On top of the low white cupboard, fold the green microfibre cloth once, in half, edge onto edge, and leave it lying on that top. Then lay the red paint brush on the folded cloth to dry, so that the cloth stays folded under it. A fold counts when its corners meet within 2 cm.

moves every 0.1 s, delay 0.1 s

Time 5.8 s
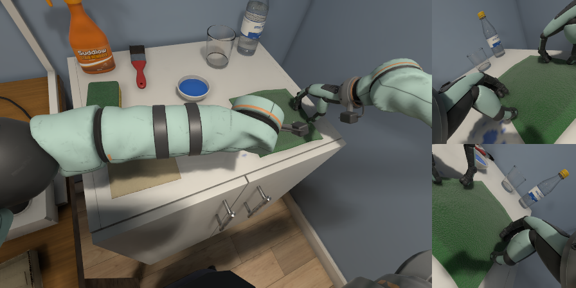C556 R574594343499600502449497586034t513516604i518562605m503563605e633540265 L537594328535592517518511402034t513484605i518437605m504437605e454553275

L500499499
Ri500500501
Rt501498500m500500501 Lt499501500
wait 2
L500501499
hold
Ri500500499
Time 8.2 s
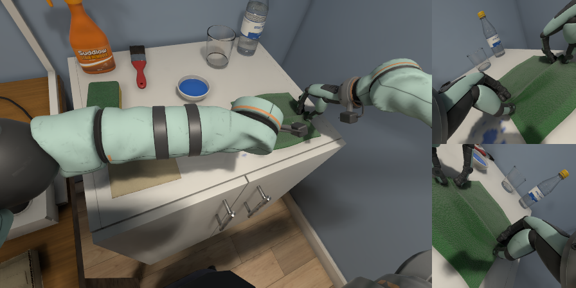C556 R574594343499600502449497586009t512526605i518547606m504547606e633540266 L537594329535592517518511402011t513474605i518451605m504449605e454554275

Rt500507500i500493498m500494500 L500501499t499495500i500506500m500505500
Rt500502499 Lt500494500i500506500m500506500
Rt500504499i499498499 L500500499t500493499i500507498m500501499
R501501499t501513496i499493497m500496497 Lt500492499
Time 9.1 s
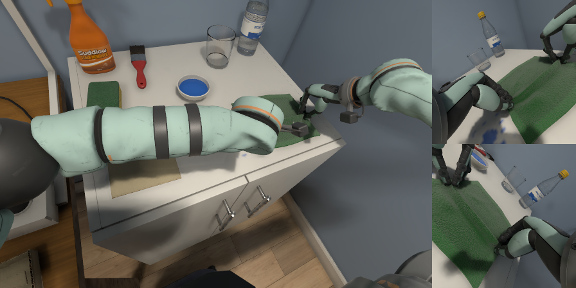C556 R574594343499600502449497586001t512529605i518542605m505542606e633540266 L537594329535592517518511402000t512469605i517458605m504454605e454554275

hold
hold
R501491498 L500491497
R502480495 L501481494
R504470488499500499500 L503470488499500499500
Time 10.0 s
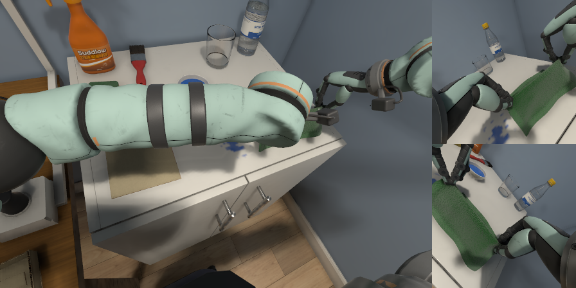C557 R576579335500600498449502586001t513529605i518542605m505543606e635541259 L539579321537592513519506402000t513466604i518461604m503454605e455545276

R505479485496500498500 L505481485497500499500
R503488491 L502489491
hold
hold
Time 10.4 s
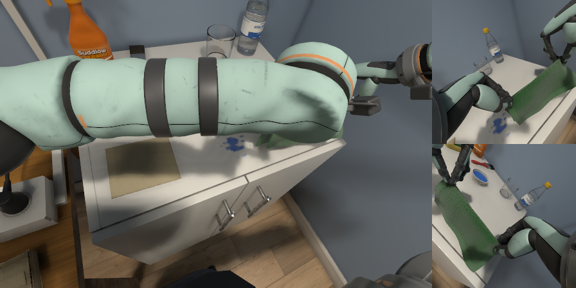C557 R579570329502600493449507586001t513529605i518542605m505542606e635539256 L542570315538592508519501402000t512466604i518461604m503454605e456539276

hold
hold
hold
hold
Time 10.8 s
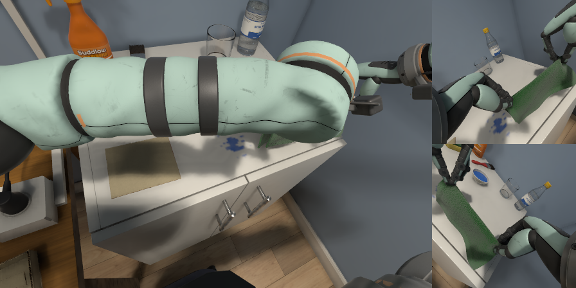C557 R579570329502600493449507586001t513529605i518542605m505542606e635539256 L542570314538592508519501402000t512466604i518461604m503454605e456539275

hold
hold
hold
hold
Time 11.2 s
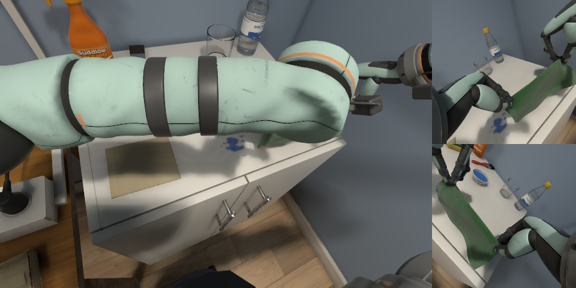C557 R579570329503600493449507586001t513529605i518542605m505542606e635539256 L542570314538592508519501402000t512466604i518461604m503454605e456539275

hold
hold
hold
R497506507497500499500 L497506506497500498500
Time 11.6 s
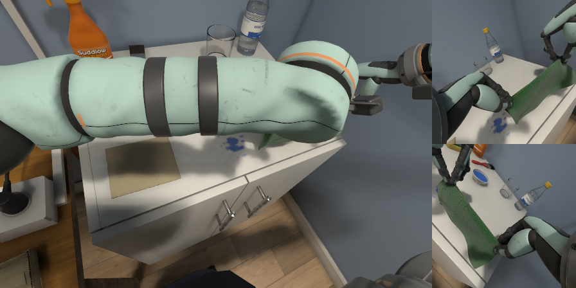C557 R579570329503600493449507586001t513529605i518542605m505542606e635539256 L542570314538592508519501402000t512466604i518461604m503454605e456539275

R494513515494500498500 L494513515494500497500
R491516522494500498500 L490517522494500498500
R489516525495500498500 L488517526495500498500
R489514527 L488516528497500499500
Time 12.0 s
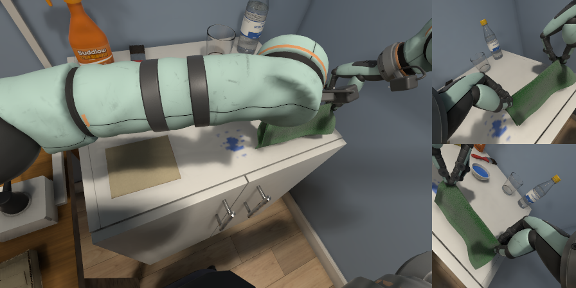C557 R577575335504599486450515585001t513528605i518542605m505542606e633535264 L540575320541591502518494402000t512466604i518461604m503454605e455544276

R489513528499500499500 L488514528
R489514527 L488514527500500500500
R490515526 L488517526
R491516523 L490518523e506507499
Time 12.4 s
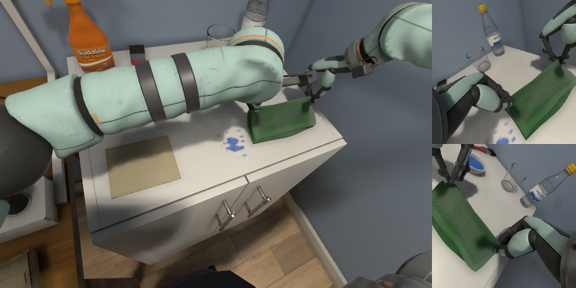C557 R572583347506598482450519584001t513528605i518542605m505542606e626529277 L535582333541591498518490402000t512466604i518462604m503454605e455549275

R492517520 L491519520e506500499
R494514514 L492515515e505496500
R496510509 L494511510e504496500
R497505504 L496505505e504498500
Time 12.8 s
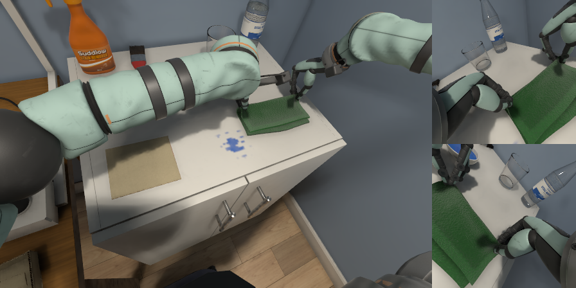C557 R569591356506598482450519584001t513528605i518542605m505542606e618524285 L532591342542591498518490402000t512466604i518462604m503454605e457550275

R499500500
hold
L499499498
Ri498486494m499492496 Lt503479491i498510495
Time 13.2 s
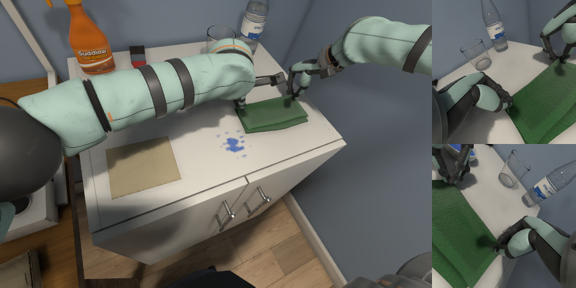C556 R568593358506598483450518585001t513528605i518542605m505542606e617523287 L531592343542591499518490402000t512466604i518462604m503454605e457549275

Rt502515494i499495497m499499498 L499498499t502488495i499503498m500503498
R500497498t500498499i500512501m498512500 Lt501504499i500490501m500493500
R499495498t500486499i499522500m499523500 L499496498t500515500i500479502m500487500
R499494499t500483500m499520500 L498494498t500517500i500480501m501486500
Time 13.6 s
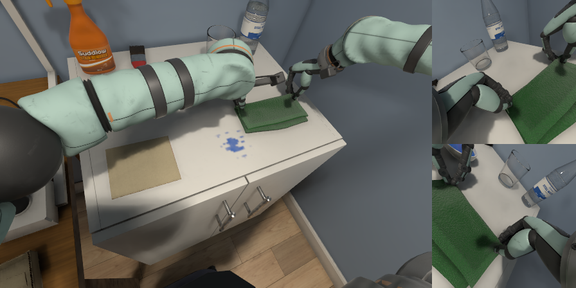C556 R568592358506598483450518585008t513529604i518548606m504549605e617523287 L531592343541591499518490402001t513467604i518457605m503450605e457549275

R499492499t500486500i500515499 L497492498i499485500
R499490499t500494500i500506500 L497490498t500506500i499494499m500496500
R499485500 L496486498i500499500
R499481500 L494480498
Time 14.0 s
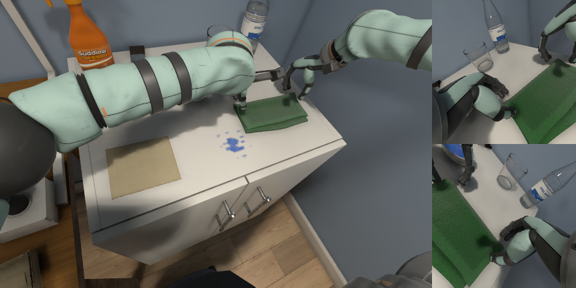C556 R568589358506598483450518585040t513513604i518566605m503566605e617523286 L530589343541591499518490402031t513482604i517439605m504439605e456547275

R499480499 L492471495
R498480497 L489466490t500499500
R498480494500499500500 L480469482500501504500
R497481491500496500500 L470475473501502508500
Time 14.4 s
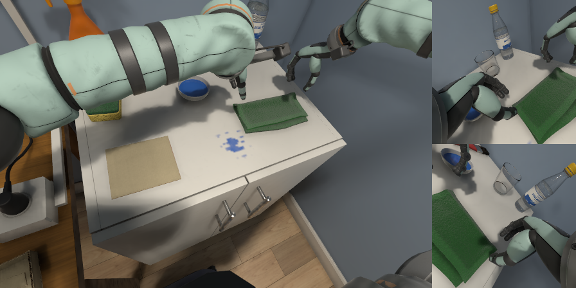C556 R567581358506598483450518584040t513513604i518566606m503566605e618523285 L526577341541591499518491402031t513482604i518440606m503439605e451542275

R496484489500493500500 L463483468501503509500e461482495
R496488488500491500500 L460489466501503509500e459483492
R496490487500490500500 L459492465500503509500e460485489
R495491486500490500500 L460493465500503509500
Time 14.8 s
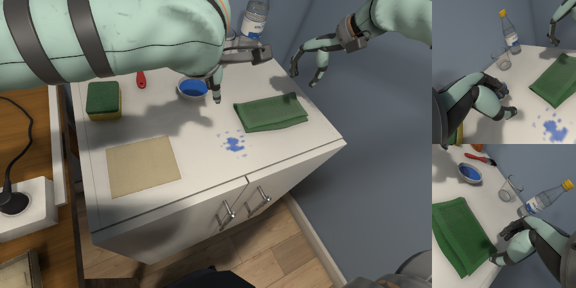C557 R566575354508598484440518578040t513513604i518566606m503566605e620524283 L509571327528596500515496401030t513482604i518440606m503439605e434533273

R496492486500492500500 L460492465500502509500
R496494488500493500500 L459492464500502509500
R497495491500495500500 L459492464500503510500
R498495493500496500500 L460493465500503510500
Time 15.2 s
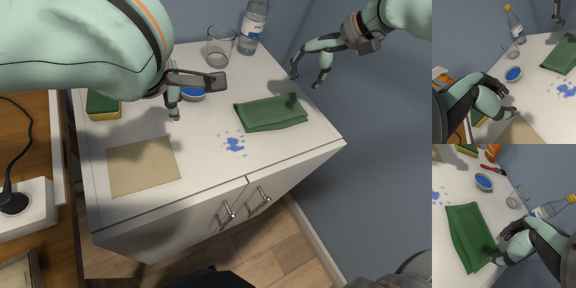C557 R565573349510598485431517571040t513513604i518566606m503566605e622526282 L491568312516599501512499401030t513482604i518440606m503439605e417526266

L461493466500502509500
L463493468500502508500
L470494474500502507500
L478496481500501506500
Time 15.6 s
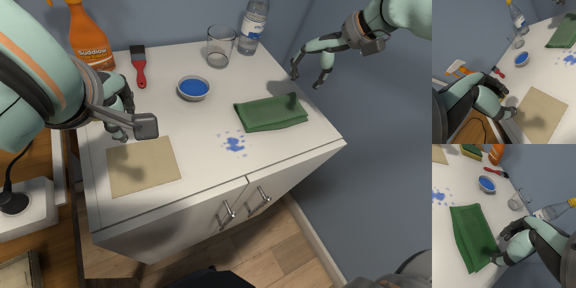C556 R565572348510598485429517569040t513513604i518566606m503566605e622526281 L475565299504600503508502400030t513482604i518440606m503439605e404519255

L488497489
hold
hold
hold
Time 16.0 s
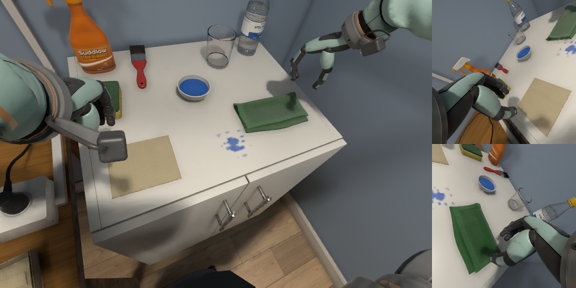C556 R565572348510598485430518569040t513513604i518566606m503566605e622526281 L470565295500600503508503400030t513482604i518440606m503439605e400517250

hold
hold
L499498498
hold
L500498498
L500498498
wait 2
